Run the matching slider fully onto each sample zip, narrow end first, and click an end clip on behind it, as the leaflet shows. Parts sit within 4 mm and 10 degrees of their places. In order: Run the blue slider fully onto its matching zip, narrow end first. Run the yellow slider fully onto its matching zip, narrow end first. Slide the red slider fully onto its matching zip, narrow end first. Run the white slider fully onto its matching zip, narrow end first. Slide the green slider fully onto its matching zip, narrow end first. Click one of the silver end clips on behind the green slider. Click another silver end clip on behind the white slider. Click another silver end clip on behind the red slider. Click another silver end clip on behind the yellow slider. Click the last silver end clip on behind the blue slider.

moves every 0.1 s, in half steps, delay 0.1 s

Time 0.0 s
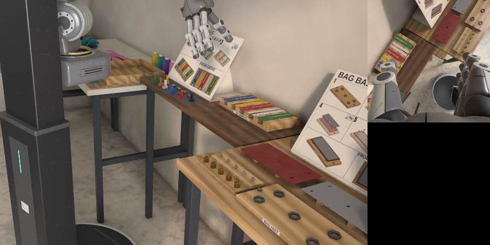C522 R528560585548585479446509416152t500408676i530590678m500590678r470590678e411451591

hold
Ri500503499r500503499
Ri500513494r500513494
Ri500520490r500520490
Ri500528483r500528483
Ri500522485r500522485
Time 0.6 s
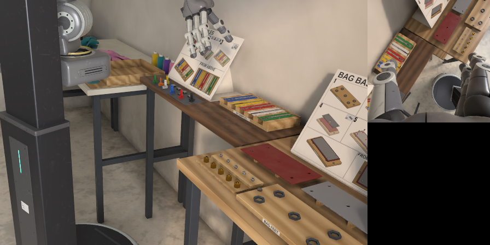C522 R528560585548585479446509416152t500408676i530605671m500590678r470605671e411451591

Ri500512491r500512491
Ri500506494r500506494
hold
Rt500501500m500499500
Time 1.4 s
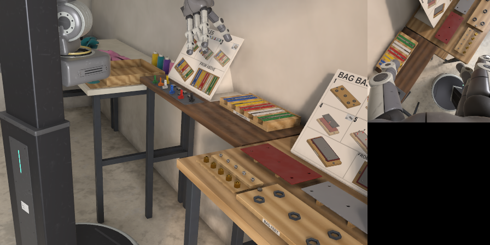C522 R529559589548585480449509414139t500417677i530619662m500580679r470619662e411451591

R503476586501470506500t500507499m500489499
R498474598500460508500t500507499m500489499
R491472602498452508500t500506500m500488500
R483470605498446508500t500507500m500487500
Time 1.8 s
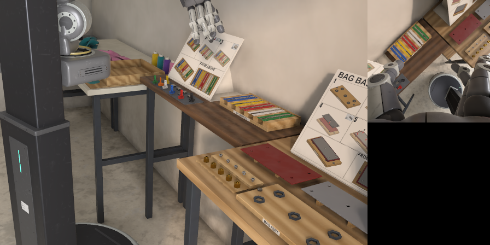C522 R529554608547588492472506404118t500426676i530619662m500567678r470619662e410451591

R472468605498444510500t500508500m500487500
R465468603496444509500t500509500m500488500
R458470597496446509500t500509500m500488500
R451470592496448507500t500509500m500488500
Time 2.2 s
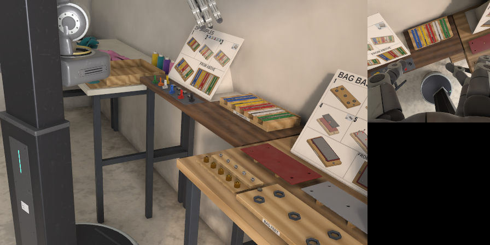C522 R522547632542590507513502401095t500434676i530619662m500552678r470619662e407451591

R448472583497456505500t500510500m500488500
R448474573497466505500t500510500m500488500
R456480556499476506500t500510500m500488500
R468488536499486504500t500510500m500488500
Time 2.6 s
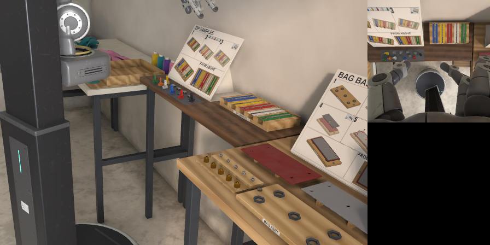C522 R511541649535592516542500409070t500444676i530619662m500538678r470619662e405451590

R482494519500492502500t500511500m500488500
Rt500512500m500488500
R500500502t500512500m500490500
R500500500t500512500m500495500
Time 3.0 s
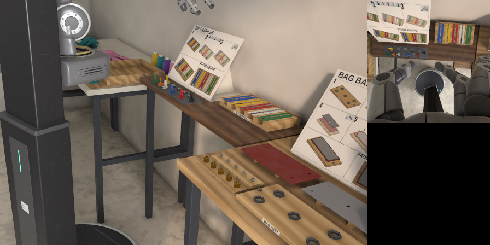C522 R507540653533593517547500412044t500456676i530619662m500523678r470619662e403451590

Rt500512500m500497500
Rt500513500
Rt500513500
Rt500502500m500499500
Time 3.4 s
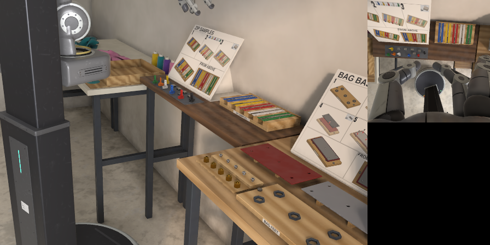C522 R507540653533593517547500412026t500470676i530619662m500519678r470619662e403451590

Rt500505498i500504497m500490497r500504497
Rt500501500i500505496m500499500r500505496
Rt500505500i500505495r500505495
hold
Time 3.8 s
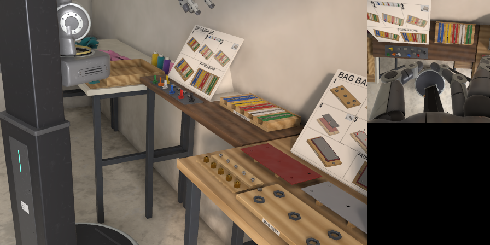C522 R507540653533593517547500412017t500475676i530622659m500515677r470622659e403451590

R500506500t500501500m500501500e498506502
R500516500t500505498i500502499m500491497r500501499e498516502
R500528500t500502500i500505496m500501500r500505496e498528500
R500536500m500503501e498538500
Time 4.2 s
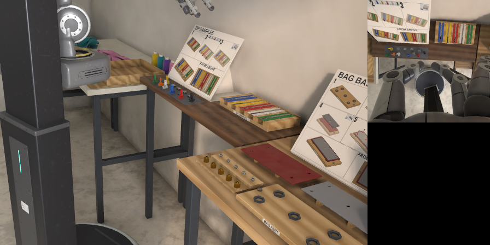C522 R507542653533593517547500412012t500478675i530621660m500514676r470619662e403453590

R500544500r500505496e500542500
R500552500r500504496e502542500
R500552500r500502498e502542500
R500544500e500542500
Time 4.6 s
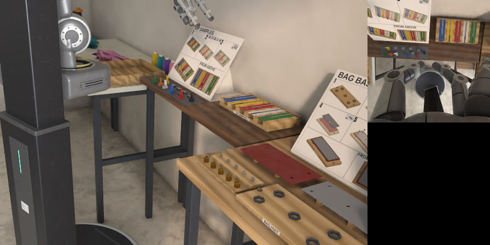C522 R507553653533593517547500412016t500479676i530624657m500518678r470624658e404461590

R500540500e498542500
R500540500e498542500
R500542500e498542500
R500542500e500542500
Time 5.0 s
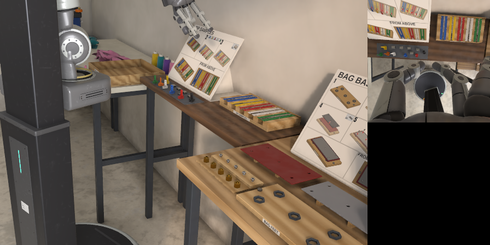C522 R507562653533593517547500412016t500479676i530624657m500518678r470625657e404471590

R500542500e500542498
R500542500e500542498
R500542500e498542500
R500542500e498542500
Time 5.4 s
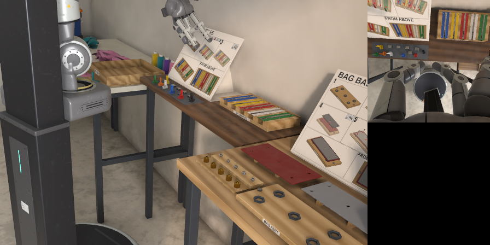C522 R507572653533593517547500412016t500479676i530624657m500518678r470625657e404480590

R500540500e498542500
R500540500e498542500
R500540500e498542500
R500542500e500542500
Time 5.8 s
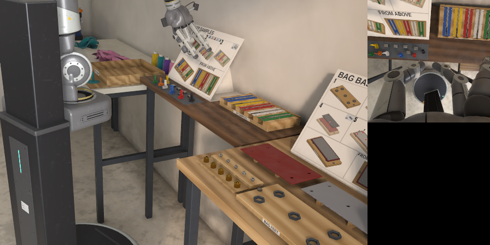C522 R507581653533593517547500412016t500479676i530624657m500518678r470625657e404489590

R500542498e500542500
R500540498e498542500
R500532500e496542499
R500520500e496532497
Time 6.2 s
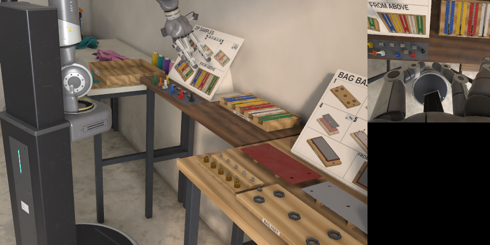C522 R507590653533593517547500412016t500479676i530624657m500518678r470625657e404499590

R500510500e498516498
hold
hold
R494508517498508502500
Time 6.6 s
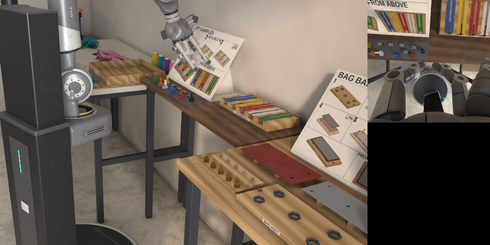C522 R507591653533593517547500412016t500479676i530624657m500518678r470625657e403503590

R489516534497518505500
R483524552494532509500
R479530561491546513500
R477534571490556518500
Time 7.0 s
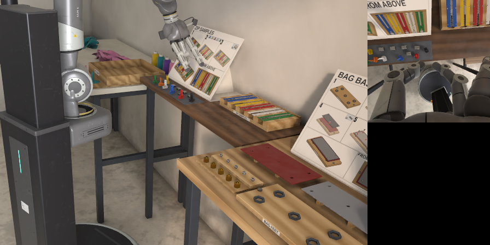C522 R504595661530595508529499404016t500479676i530624657m500518678r470625657e409503592

R478536575491566523500
R478540579493574525500
R475546583499580526500e617540567
R475554583503578527500
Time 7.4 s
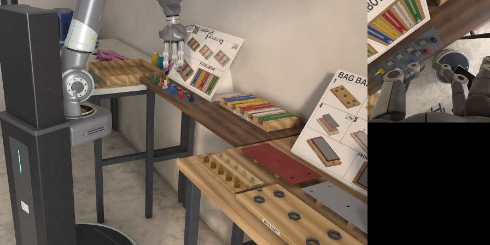C522 R498603678512599491478494403016t500479676i530624657m500518678r470625657e433507604

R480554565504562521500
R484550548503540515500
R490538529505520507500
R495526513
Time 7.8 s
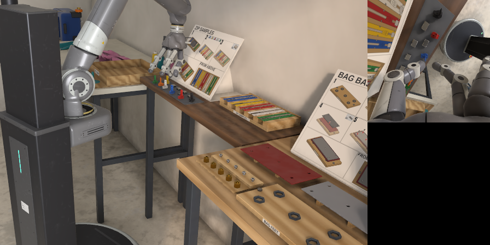C522 R494615691494599490442489419016t500479676i530624657m500518678r470625657e449516616

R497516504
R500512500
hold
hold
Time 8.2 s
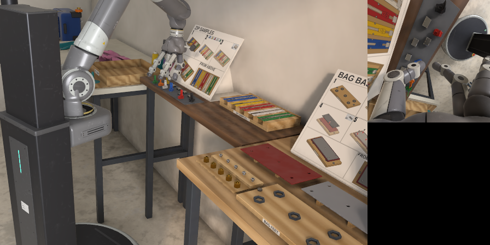C522 R493618692494599492441490420016t500479676i530624657m500518678r470625657e451517617

hold
hold
R498500520500498500500
R494500538500494500500
R494502542500492500500
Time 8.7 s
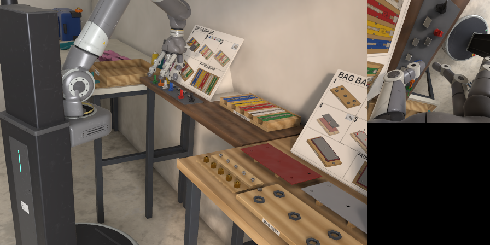C522 R493618693494600492442490419016t500479676i530624657m500518678r470625657e451517618

R495500534500492500500
R498498522
R499500516500498500500
hold
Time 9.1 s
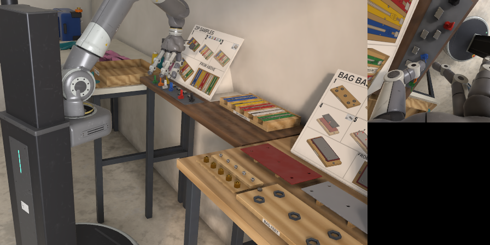C522 R492618701494599491446489417016t500479676i530624657m500518678r470625657e453520623

hold
hold
hold
hold
R500514502500494500500
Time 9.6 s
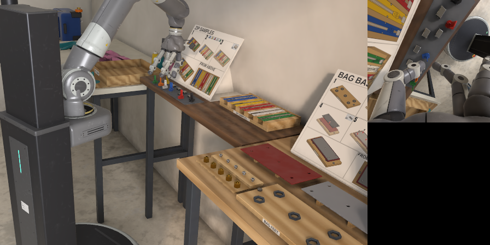C522 R492618702494599491446490416016t500479676i530624657m500518678r470625657e454521623

R498528502500490500500
R498538500500486500500
R498538500500486500500e516510501
R500532500500492500500
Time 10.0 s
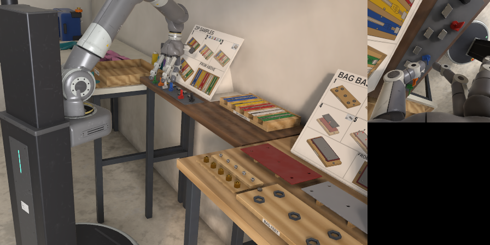C522 R492624702495599491453489412016t500479676i530624657m500518678r470625657e455522624

R502524500t500504500m500496500
R500514500t500505500m500495500
R500510500t500505500m500495500
Rt500505500m500495500
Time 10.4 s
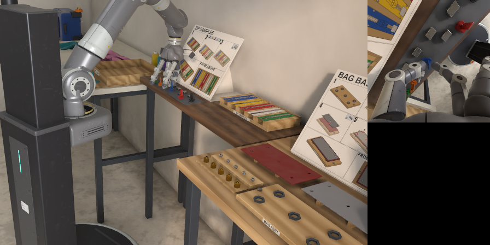C522 R492629702495599490455489411009t500482676i530624657m500515678r470625657e457524625

Rt500505500m500495500
Rt500505500m500495500
Rt500505500m500495500
Rt500501500m500498499
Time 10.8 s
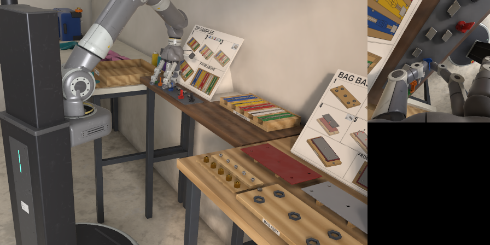C522 R492630702495599490455489411001t500487676i530624657m500511679r470625657e457524625

Rt500508496i500498502m500486493r500497503
R500502498500498500500t500515492i500495505m500474486r500493506
Rt500521488i500492506m500467480r500493506
R500500500i500492507r500492506
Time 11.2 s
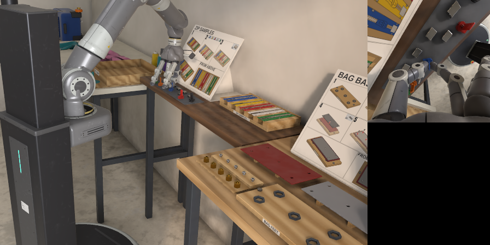C522 R492630702495599491456489411000t500489675i530621660m500510678r470621661e457524625

Rt500520490i500492506m500467481r500492506
Rt500519491i500492506r500492506
Rt500518491i500492505r500492505
R500496500i500492505r500492505
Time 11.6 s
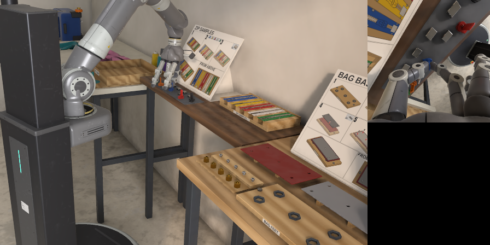C522 R492630702495599490456489411000t500490674i530611668m500509678r470612667e457524625

R498482500i500492505r500492505
R500462498i500492505r500492505
R509442487500504500500
R520436471500508500500
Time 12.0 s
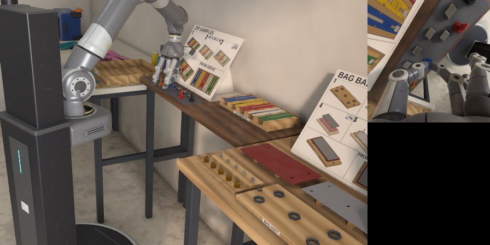C522 R492624702495599491456490411000t500490674i530602674m500509678r470602673e456522624

R542458443500516500500
R562486417498522502500e503486456
R573500401498528502500e510490453
R576500397498532502500
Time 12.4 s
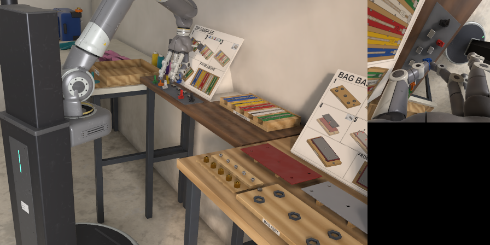C522 R503617687494599491444489418000t500490674i530600675m500509678r470600675e454518617

R574498397498534502500
R574502399500536502500
R574502399498536502500
R574504399498532502500e523506468
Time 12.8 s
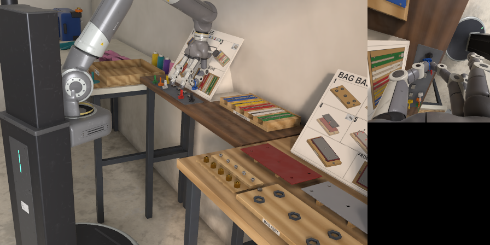C522 R519617665491599493424488436000t500490674i530600675m500509678r470600675e456517608

R568512406498526500500e527510469
R564520415498522500500
R561524451498516500500
R556526485500508500500
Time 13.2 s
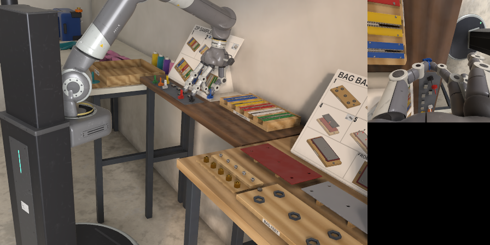C522 R534620645489599494413487452000t500490674i530600675m500509678r470600675e461519602

R544518505
R531506510
R518498510498500498500m500467480
R511500506
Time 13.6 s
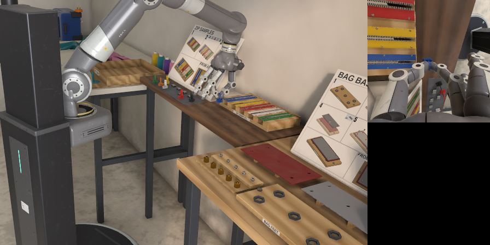C522 R543623646488599494412486454000t500490674i530600675m500509678r470600675e469525604

R505500503
hold
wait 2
R502500502
R505498505502500500500
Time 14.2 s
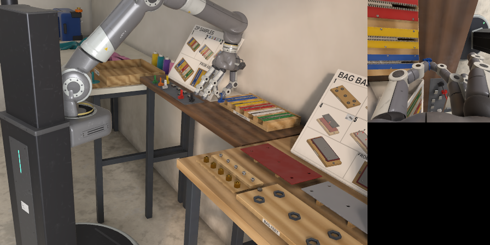C522 R544623647489599493412487454000t500490674i530600675m500509678r470600675e470526605

R507498506
R507500504
R509500504
R509500504
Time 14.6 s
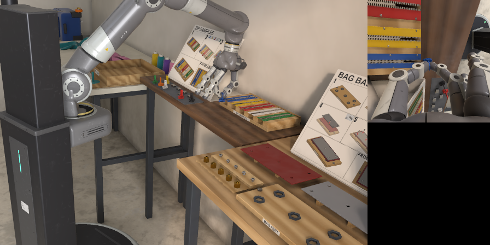C522 R546623648488599494412487454000t500490674i530600675m500509678r470600675e471526605

R509500504500498500500
R509500506
R509502506
R509500504
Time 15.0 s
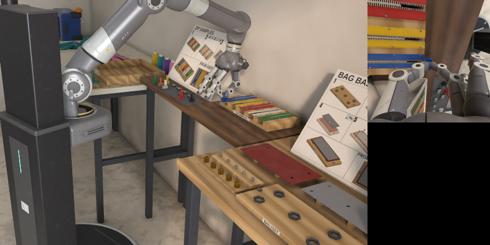C522 R548623649488599494413487453000t500490674i530600675m500509678r470600675e473528606

R511500504
R513500507
R500500500500500500500t500516492m500464479
R498500498500500498500
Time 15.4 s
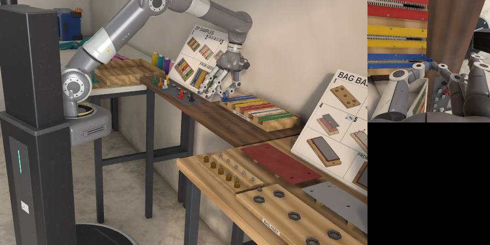C522 R548623649487599494413486453000t500492674i530600675m500512678r470600675e474530607

Rm500463478
hold
R502500500
hold
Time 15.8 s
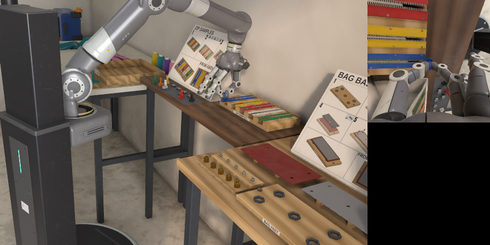C522 R548623649488599494413486453000t500491674i530600675m500511678r470600675e473529607

hold
R498500498500500498500
R493500496
hold
R498500498
R504498501
